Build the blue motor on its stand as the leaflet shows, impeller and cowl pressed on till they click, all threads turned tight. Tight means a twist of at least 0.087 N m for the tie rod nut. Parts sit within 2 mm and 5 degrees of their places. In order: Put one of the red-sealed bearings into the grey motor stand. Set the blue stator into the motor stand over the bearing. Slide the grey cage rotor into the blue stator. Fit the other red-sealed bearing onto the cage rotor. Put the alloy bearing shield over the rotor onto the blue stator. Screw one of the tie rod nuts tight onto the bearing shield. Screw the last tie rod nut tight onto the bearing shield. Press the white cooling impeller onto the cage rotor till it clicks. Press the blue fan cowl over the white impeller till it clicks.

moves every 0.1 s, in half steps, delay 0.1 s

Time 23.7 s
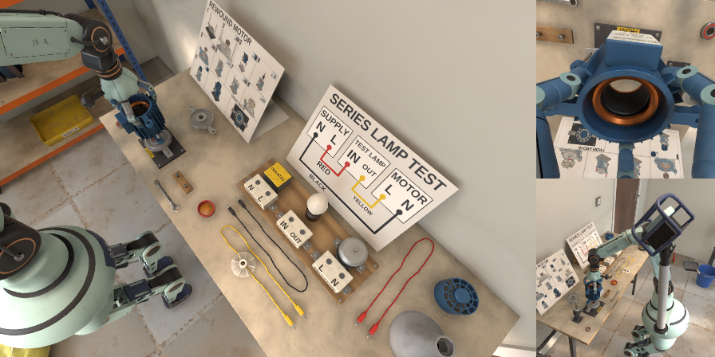C564 R402669384500600501470500596085t500451646i542523646m453527647e375563312

R499530498
R499518498500500500500
R499504498
hold
hold
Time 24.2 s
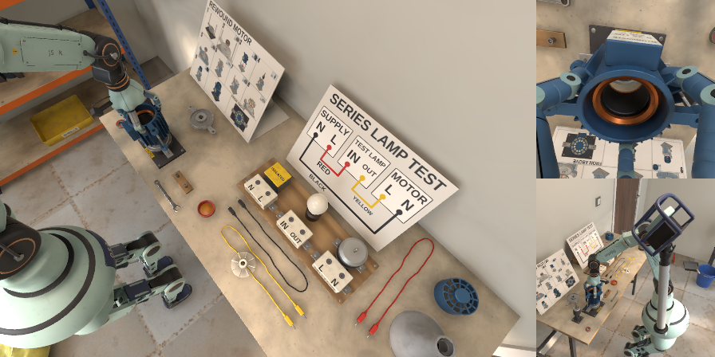C564 R402675384500600501470499596085t500451646i542523646m454527647e376564315

R499488498
R499490498
R499492498
R499496498
R499498498
R499500498
R498500501
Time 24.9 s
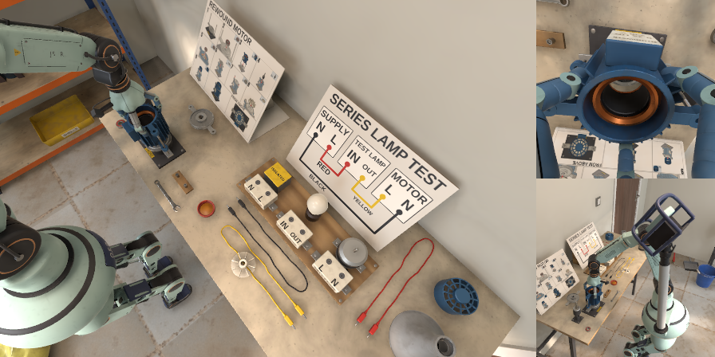C564 R402677383500600501470499596085t500451646i542523646m454527647e377565316

R497500499
R499500498
R499500498
R499500498
R499498498
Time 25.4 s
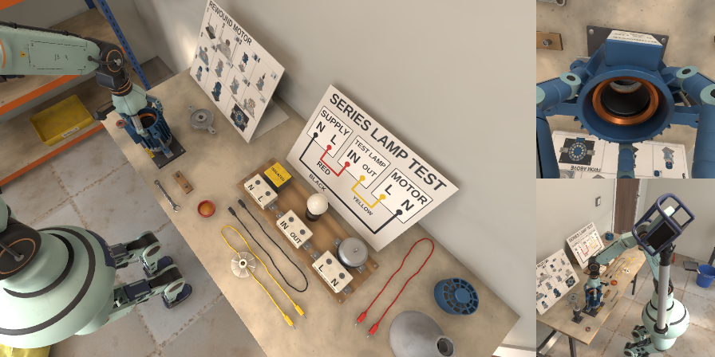C564 R402680384500600501470500596085t500451646i542523646m453527647e377565318

R499500498
R497500499
R497500499
R499500498
R499500498
